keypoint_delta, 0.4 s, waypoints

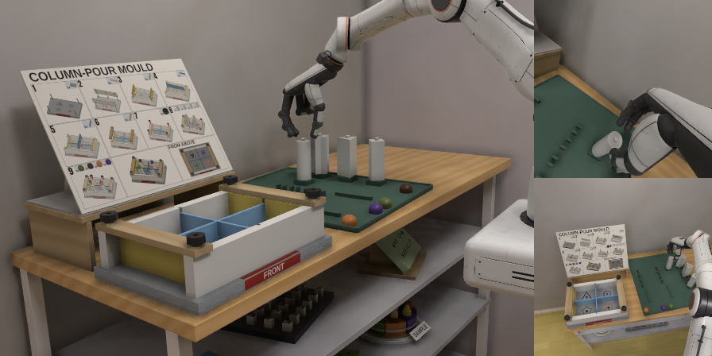R 90 267 1660, 0 100 0, -81 0 59, 47, tips 22 32 177, 34 100 178, 9 101 178, -14 57 94, -30 56 84. Base. Camera 426, -1 23 97, 100 4 0

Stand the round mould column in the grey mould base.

R500538502497501503504501498t500500500i500500500m500500500r500500499l500500501 B500500500
